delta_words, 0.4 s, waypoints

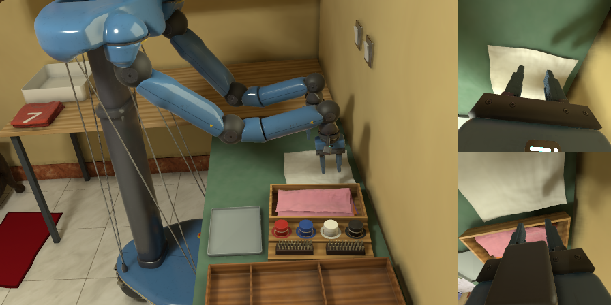R 273 920 1274, 7 100 -1, 99 -7 -8, 42. L 257 924 1506, 2 100 0, 100 -2 -7, 42. Base. Camera 1798, -5 54 84, 100 9 0

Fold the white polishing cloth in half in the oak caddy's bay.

R left 23 down 5 away 34 ccw 1 tipleft 3 L right 3 down 3 near 5 ccw 1 tipleft 2 B500500500
